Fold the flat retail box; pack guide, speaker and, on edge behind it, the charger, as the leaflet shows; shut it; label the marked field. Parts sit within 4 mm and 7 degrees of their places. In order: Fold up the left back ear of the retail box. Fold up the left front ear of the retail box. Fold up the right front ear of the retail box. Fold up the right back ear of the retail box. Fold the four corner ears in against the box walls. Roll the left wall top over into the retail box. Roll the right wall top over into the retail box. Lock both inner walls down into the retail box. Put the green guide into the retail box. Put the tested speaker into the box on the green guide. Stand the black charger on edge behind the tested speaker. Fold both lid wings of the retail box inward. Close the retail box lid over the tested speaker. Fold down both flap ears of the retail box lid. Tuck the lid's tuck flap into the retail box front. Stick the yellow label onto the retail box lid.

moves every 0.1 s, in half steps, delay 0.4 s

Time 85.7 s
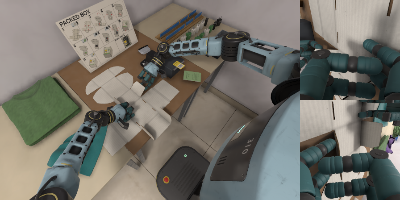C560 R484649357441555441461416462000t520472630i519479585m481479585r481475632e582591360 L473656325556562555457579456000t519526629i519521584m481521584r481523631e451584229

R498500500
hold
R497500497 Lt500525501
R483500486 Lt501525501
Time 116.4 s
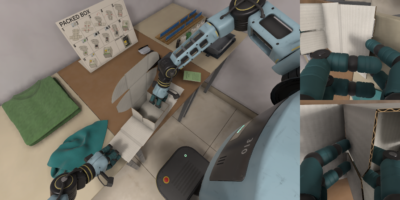C560 R506657332481595475442468425000t518494631i519508628m481508628r481495628e576560362 L461653275548564561461577450000t519530631i519522586m481522585r481530631e454571182

R501506496537500473500 L513432515510500494500
R501504496535500473500 L518422520508500494500
R500504498535500473500 L524416530505500495500
R500504498528500478500 L532414540505500497500
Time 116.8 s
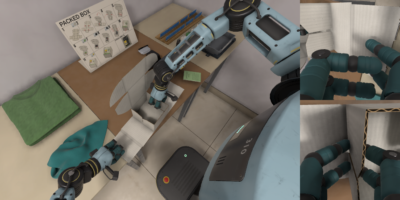C560 R506657332494600493439491421000t518494631i519508627m481508628r481495627e567557358 L465649280549561563463580452000t519530631i519522585m481522585r481530631e454572184

R502504498520500486500 L540414550
R504506501510500492500 L548422558500500500500
R504504501 L553430565495500503500
L558442570493500505500
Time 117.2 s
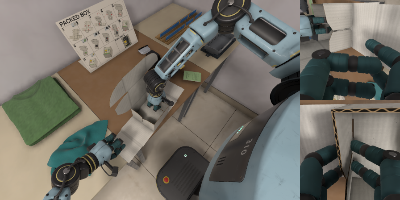C560 R506657332510599513440517422000t518494631i519507627m481508628r481494628e555555350 L468635284550557565465582455000t519530631i519522585m481522585r481530631e455569181

L559454575492500506500e474454580
L558468570492500506500
L553480565492500506500
L545492553492500506500
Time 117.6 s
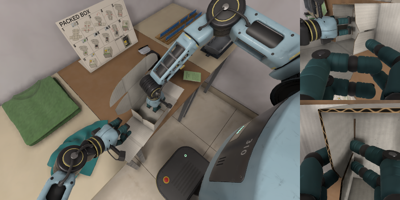C560 R506657332513598518441522423000t518494631i519506626m481507628r481494628e552555348 L476624294549558565464581454000t519530631i519522585m481522585r481530631e453566185

R504504501498500502500 L539502546492500506500
R504504501492500506500 L531514536492500508500
R505504503485500513500 L524522530492500508500
R505504503478500518500 L521528523492500506500
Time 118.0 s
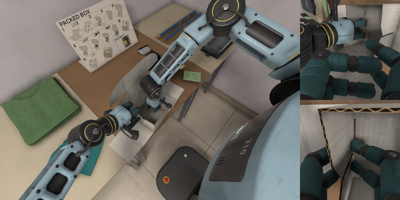C560 R506657332514597518441522423000t518494631i519506626m481507628r481494628e552555348 L485618306547563561461577450000t519530631i519522585m481522585r481530631e449558199

R505504503471500520500 L516532518493500505500
R505504503468500522500 L513534515
R507504504468500524500 L510534510
R505504503475500519500e559530538 L506526508
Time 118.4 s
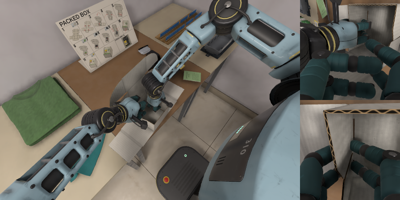C560 R506657332509599512440515422000t518494631i519506627m481507628r481494628e555555349 L490621312545568558458573446000t519530631i519522585m481522585r481530631e449552212

hold
hold
hold
L502498498
